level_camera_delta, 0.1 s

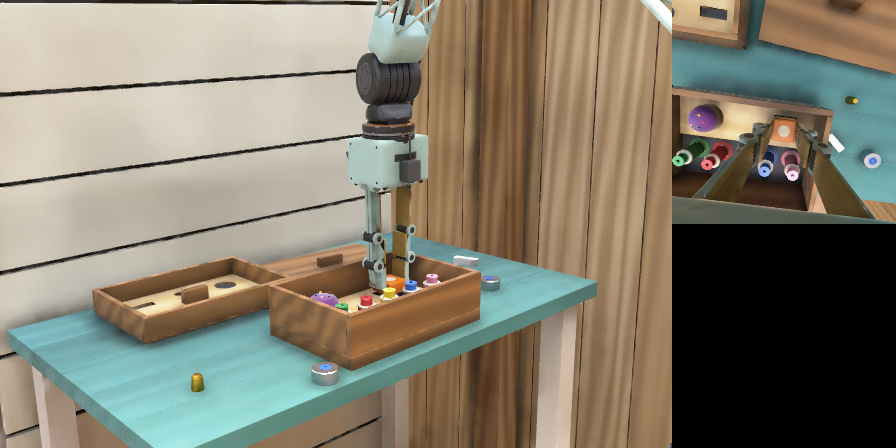R 85 414 1305, 0 100 0, 75 0 66, 43. Base. Camera 484, -1 24 97, 100 2 0

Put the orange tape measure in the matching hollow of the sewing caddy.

R500505500500500500490 B500500500
